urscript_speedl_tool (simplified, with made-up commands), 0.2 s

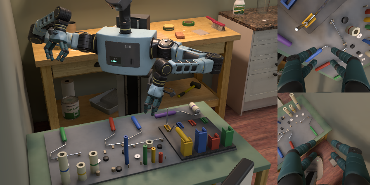R -422 609 1547, -17 85 -50, -95 0 31, 37, tips 19 -27 131, 19 27 131, -19 27 131, -19 -27 131. L 48 815 1380, -25 96 -10, -33 -18 -93, 35, tips 19 26 131, 19 -26 131, -19 -26 131, -19 25 131. Base. Camera 950, -1 46 89, 100 1 0

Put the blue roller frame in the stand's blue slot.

right: speedl(in_tool([0.000, 0.001, 0.001, 0.00, 0.00, 0.00]), a=5)
right: rq_move(170)
right: set_thumb([0.000, 0.000, 0.000])
right: set_index([0.000, 0.000, 0.000])
right: set_middle([0.000, 0.000, 0.000])
right: set_ring([0.000, 0.000, 0.000])
left: speedl(in_tool([-0.052, -0.008, 0.037, 0.20, 0.20, 0.70]), a=5)
left: rq_move(174)
left: set_thumb([0.000, 0.000, 0.000])
left: set_index([0.000, 0.000, 0.000])
left: set_middle([0.000, 0.000, 0.000])
left: set_ring([0.000, 0.000, 0.000])
set_base([0.000, 0.000, 0.00])
